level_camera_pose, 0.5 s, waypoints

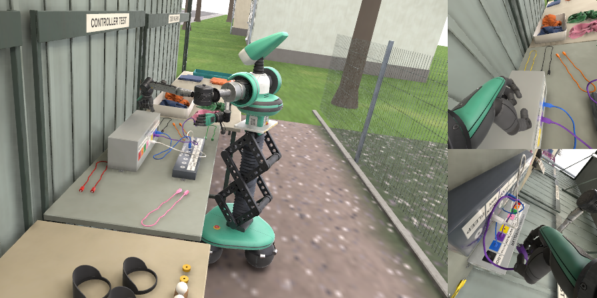R -99 675 2110, -97 20 12, -14 -7 -99, 3, tips 20 34 106, 18 59 107, 7 45 62, -10 44 56, -22 42 51. L -347 606 2008, 26 95 16, 55 -1 -84, 14, tips 17 -26 106, 17 -68 108, 6 -43 74, -10 -41 66, -21 -39 60. Base. Camera 1646, 5 36 93, 99 -13 0
R475669778403520512486493401003t500500500i500500500m500500500r500500500l500500500 L413651752526595516555499416014t500500500i500500500m500500500r500500500l500500500 B500500500

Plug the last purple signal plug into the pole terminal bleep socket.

R475669778403520512486493401000t499511494i502489494r500499502l501499502 L413651752526595516555499416015r500501499
